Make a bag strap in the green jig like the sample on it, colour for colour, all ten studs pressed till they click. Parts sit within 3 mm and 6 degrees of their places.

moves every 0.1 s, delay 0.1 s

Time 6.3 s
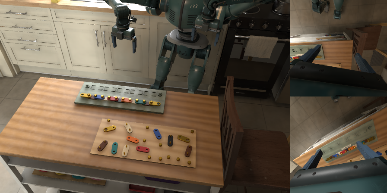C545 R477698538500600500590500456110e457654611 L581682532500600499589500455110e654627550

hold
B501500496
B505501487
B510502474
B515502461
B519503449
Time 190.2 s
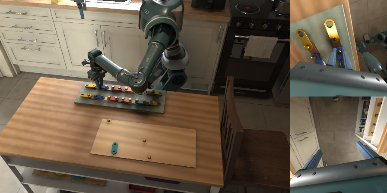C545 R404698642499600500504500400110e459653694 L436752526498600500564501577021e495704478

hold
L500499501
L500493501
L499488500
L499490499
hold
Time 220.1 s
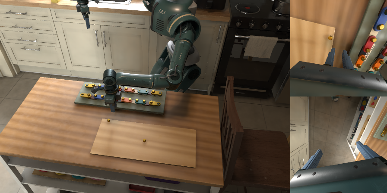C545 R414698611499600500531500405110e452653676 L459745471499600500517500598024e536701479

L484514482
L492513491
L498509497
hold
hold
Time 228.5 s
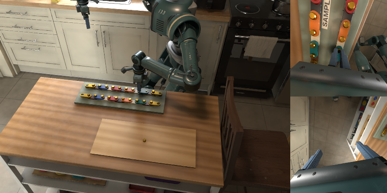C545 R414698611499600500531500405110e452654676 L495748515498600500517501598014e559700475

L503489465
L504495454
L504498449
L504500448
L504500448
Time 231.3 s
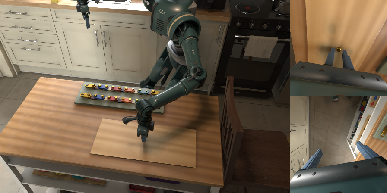C545 R414698611499600500531500405110e452653676 L500754431498600500517501598024e564693473

L500512500
L500508500
L499504500
hold
L500500500
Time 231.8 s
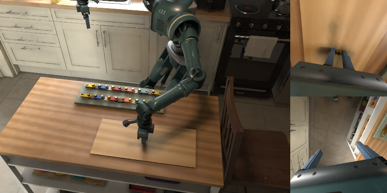C545 R414698611499600500531500405110e452653676 L500759431498600500517501598024e563695474

L500499500500500500476
hold
hold
L500500500
hold
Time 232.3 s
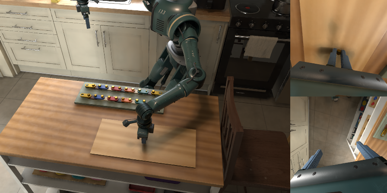C545 R414698611499600500531500405110e452653676 L500758431498600500517501598015e563695474

hold
L500494500
L500486501
L500475509
L501470520
L501474534
L502485546
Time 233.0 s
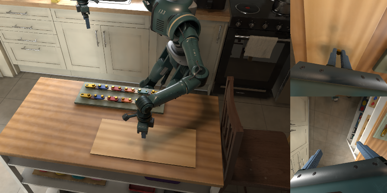C545 R414698611499600500531500405110e452653676 L500749435498600499517501598015e567690473

L502494553
L503498554
L503500554
L502500554
L502500554
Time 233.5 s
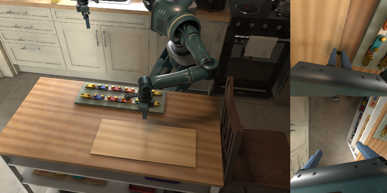C545 R414698611500600500531500405110e452653676 L502745462498600499517501598015e577680474

L502500554
L502500554
L502500554
L502500554
L502501553
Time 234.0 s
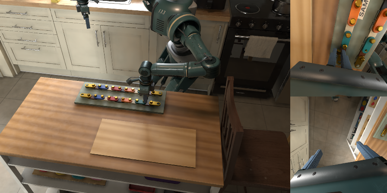C545 R414698611499600500531500405110e452653676 L504745493498600500517501598015e576681474

L501502549
L501503541
L501507525
L501510511
L501508503
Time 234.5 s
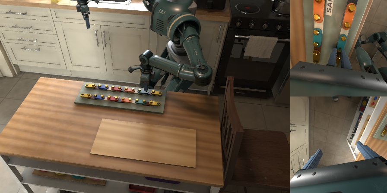C545 R414698611499600500531500405110e452653676 L505747513498600500517501598015e570691474

hold
hold
hold
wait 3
L500503500
L500506500e498498500
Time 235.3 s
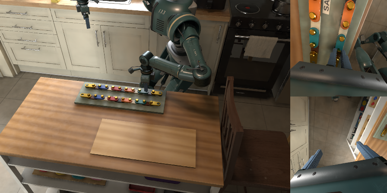C545 R414698611499600500531500405110e452653676 L505749514498600500517500599015e570692474

L500507500
L499505499
L500504500
L500503500
L500502500
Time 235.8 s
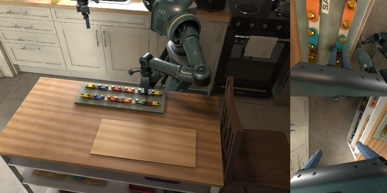C545 R414698611499600500531500405110e452653676 L505752513498600500517500599015e569691474

hold
hold
L500500500500500500510
L500500500500500500508
hold
hold
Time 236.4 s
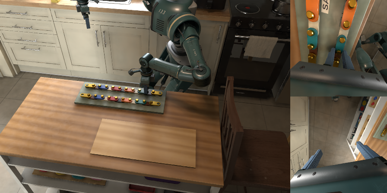C545 R414698611499600500531500405110e452653676 L505752513498600500517500599023e569692474

L500497500
L501491500
L501489500500500500477
L500494500
hold
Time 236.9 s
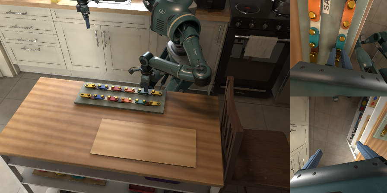C545 R414698611499600500531500405110e452653676 L505749514498600500517500598009e570690473

hold
hold
hold
L500502500
L500506500
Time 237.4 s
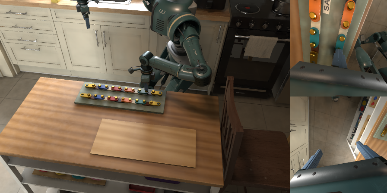C545 R414698611499600500531500405110e452653676 L505749513498600500517500598000e570690473

L500509500
L500510500
L500514500500500500500
L501517500
L501518500
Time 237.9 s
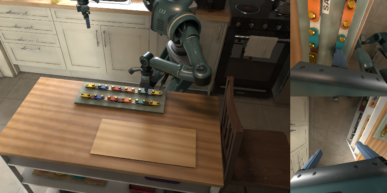C545 R414698611499600500531500405110e452653676 L505750514497600499517501598000e570691474

hold
hold
L501509500
L500500500
L500494500
L500486500500500500540
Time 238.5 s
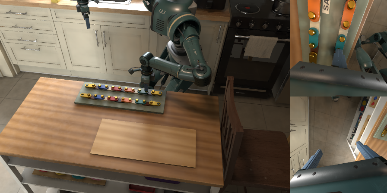C545 R414699611500600500531500405110e452654676 L505750513498600500517501598000e569691473

L500476500500500500540
L499468500500500500540
L499465500500500500540
L500465500500500500540
L500465499500500500540
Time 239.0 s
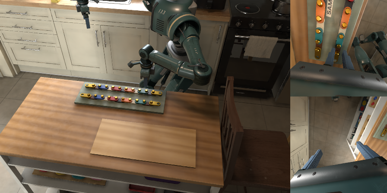C545 R414698611499600500531500405110e452653676 L505735514498600500517501598033e569688473

L500466500500500500540
L499474500500500500540
L500483500500500500540
L500492500500500499540
L500498500500500500537
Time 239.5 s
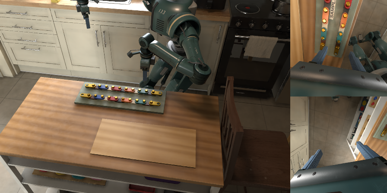C545 R414698611499600500531500405110e452653676 L505722513498600500517501598078e566687473

L500501500500500500500
hold
L500500500
hold
hold
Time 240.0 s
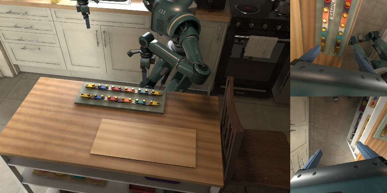C545 R414698611499600500531500405110e452653676 L505721513498600500517501598110e566687473

hold
hold
hold
hold
hold
